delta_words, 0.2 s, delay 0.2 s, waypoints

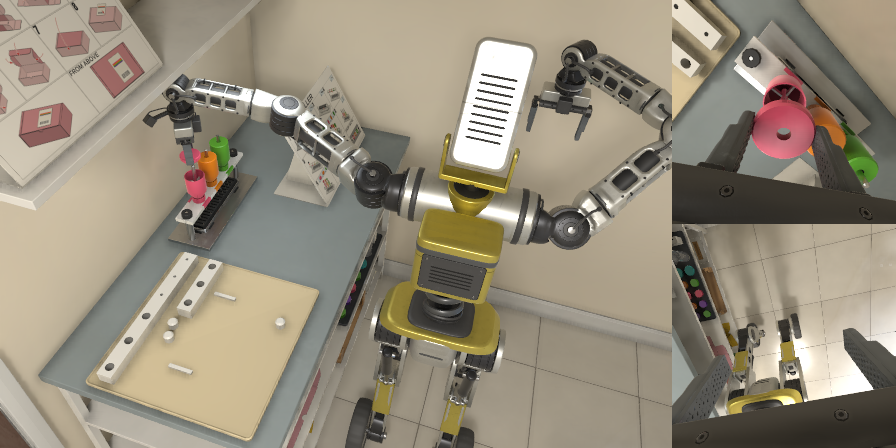R 577 834 1212, 0 100 0, 95 0 -30, 110. L -390 970 1267, 0 100 0, -21 0 98, 56. Base. Camera 1250, 1 70 72, 100 -2 0

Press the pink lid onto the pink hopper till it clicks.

R right 0 L right 1 down 13 away 1 tipaway 0 close 10 B501500500
